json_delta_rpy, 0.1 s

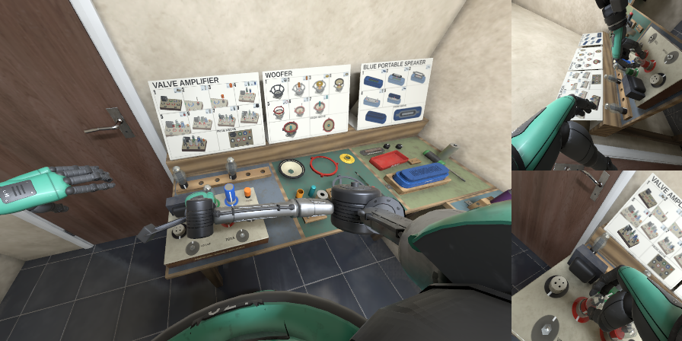R 373 84 113, 4 5 -100, 98 17 5, 16, tips 14 31 124, 24 61 125, 4 63 124, -10 43 56, -22 42 51. L 430 332 241, 53 -7 -85, -28 93 -24, 96, tips 15 12 123, 21 -106 124, 4 -106 125, -13 -107 122, -28 -104 102. Base. Head -14 46. Camera 86 -20 603, 66 -17 -73, -25 -97 1

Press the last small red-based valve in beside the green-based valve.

{"right": {"position": {"x": -0.1, "y": 0.0, "z": 4.9}, "grip": 0.01, "thumb": {"thumb_x": -1.8, "thumb_y": -13.0, "thumb_z": 9.6}, "index": {"index_x": 1.1, "index_y": 6.8, "index_z": 3.9}, "middle": {"middle_x": -0.5, "middle_y": 7.0, "middle_z": 4.8}}}
